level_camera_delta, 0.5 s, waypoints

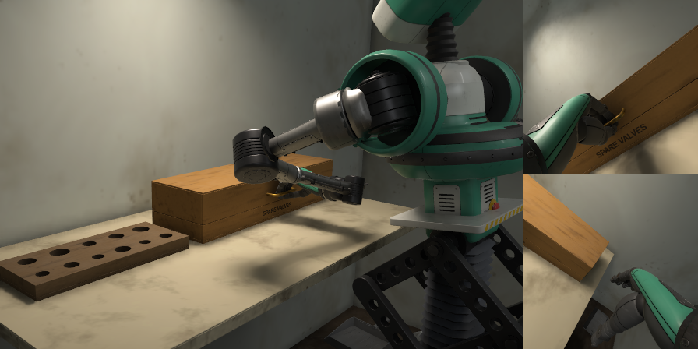R 351 230 1623, 0 100 1, -79 -1 62, 96, tips 15 -12 123, 21 103 125, 4 106 125, -13 107 121, -28 102 104. L 80 360 1397, -58 67 46, 52 74 -42, 0, tips 15 -46 123, 21 -53 125, 4 -50 124, -12 -48 121, -29 -56 111. Base. Camera 1209, 0 21 98, 100 -2 0

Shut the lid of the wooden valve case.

R500500500t500500500i500503499m500500500r500500500l499503498 L501501499500499500523t500518502i500487501m500483501r500481501l501488499 B500500500
